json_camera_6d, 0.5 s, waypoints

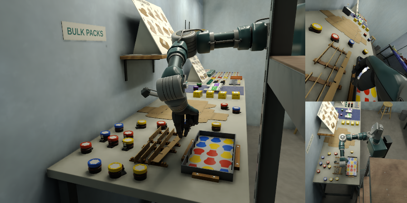R 106 113 807, 7 95 31, 51 -30 81, 10, tips 15 34 124, 24 59 125, 6 59 125, -10 40 66, -22 39 60. Base. Camera 367, -3 -97 -23
{"arm": {"position": [0.106, 0.113, 0.807], "rotation": [-0.860, -0.102, 0.500, 0.506, -0.300, 0.809], "gripper": 0.010, "thumb": [0.015, 0.034, 0.124], "index": [0.024, 0.059, 0.125], "middle": [0.006, 0.059, 0.125], "ring": [-0.010, 0.040, 0.066], "little": [-0.022, 0.039, 0.060]}, "base": [0.000, 0.000, 0.000]}

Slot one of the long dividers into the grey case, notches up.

{"arm": {"position": [0.070, 0.111, 0.824], "rotation": [-0.222, -0.225, 0.949, 0.968, -0.164, 0.188], "gripper": 0.010, "thumb": [0.014, 0.034, 0.124], "index": [0.024, 0.059, 0.125], "middle": [0.006, 0.059, 0.125], "ring": [-0.010, 0.040, 0.066], "little": [-0.021, 0.039, 0.060]}, "base": [0.000, 0.000, 0.000]}
